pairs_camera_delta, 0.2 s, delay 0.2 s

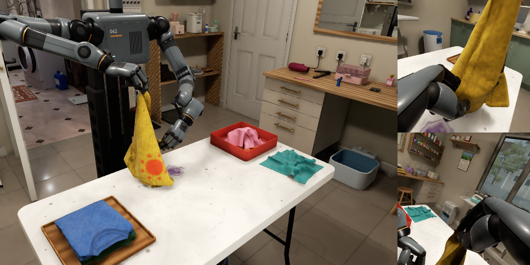R -205 -157 1093, 44 74 51, 86 -19 -47, 0, tips 18 44 121, 24 58 124, 6 52 123, -14 43 56. L -159 52 1272, -73 65 21, -13 -43 89, 0, tips 18 -44 121, 25 -59 125, 6 -54 123, -14 -43 56. Base. Camera 735, 4 -90 -43

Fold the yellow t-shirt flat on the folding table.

R: position x=-1 y=-2 z=-4 thumb thumb_x=+1 thumb_y=+11 thumb_z=-4 index index_x=-1 index_y=-10 index_z=-4 middle middle_x=+0 middle_y=-5 middle_z=-3 ring ring_x=+0 ring_y=+0 ring_z=+0 | L: position x=+37 y=-44 z=+12 rotation rx=+1.9 ry=-3.4 rz=-9.5 thumb thumb_x=+1 thumb_y=-12 thumb_z=-5 index index_x=-1 index_y=+11 index_z=-4 middle middle_x=+0 middle_y=+6 middle_z=-3 ring ring_x=+0 ring_y=+0 ring_z=+0 | base forward=+0 left=+0 turn_left=+0.0
